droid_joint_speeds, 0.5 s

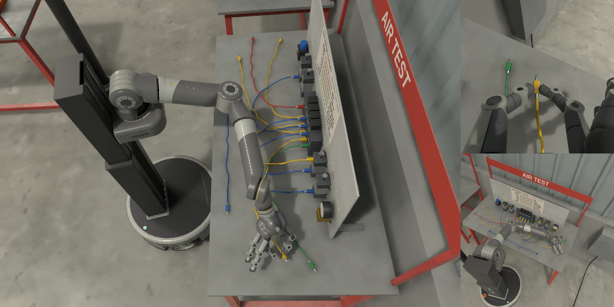R joints 4 103 -87 88 103 55 54, 489 -638 75, 14 -64 -75, -98 -21 0, 6, tips 0 -17 175, 30 126 156, 0 13 178, -30 124 156. Torso joints 871. Base. Camera 342 -923 1368, 3 50 -87, 97 -21 -8

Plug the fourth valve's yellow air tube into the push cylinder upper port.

[-0.29, -0.21, -0.01, 0.47, 0.19, 0.50, -1.12, 1.00, 0.000, 0.000, 0.000, 0.000, 0.000, 0.000, 0.000, 0.000, 0.000, 0.000, 0.000, 0.000, 0.001, 0.000, 0.000, 0.000]
